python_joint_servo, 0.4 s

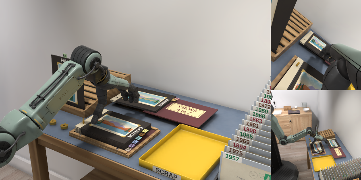R joints -36 11 110 6 -82 -8, 502 354 63, 2 2 -100, 70 71 3, 115, tips 19 -34 135, 28 146 135, 5 146 136, -16 146 132. Torso joints 625. Base. Camera 394 -822 666, 14 90 -41, 99 -17 -2
arm.servo_j([-0.622, 0.186, 1.921, 0.111, -1.438, -0.148])
arm.gripper.move(0.115)
arm.move_thumb(0.019, -0.034, 0.135)
arm.move_index(0.028, 0.146, 0.135)
arm.move_middle(0.005, 0.146, 0.136)
arm.move_ring(-0.016, 0.146, 0.132)
torso.move(0.625)
base.move(0.000, 0.000, 0.000)

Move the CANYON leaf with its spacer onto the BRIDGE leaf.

arm.servo_j([-0.596, 0.101, 1.957, 0.127, -1.406, -0.178])
arm.move_middle(0.005, 0.147, 0.136)
arm.move_ring(-0.016, 0.147, 0.131)
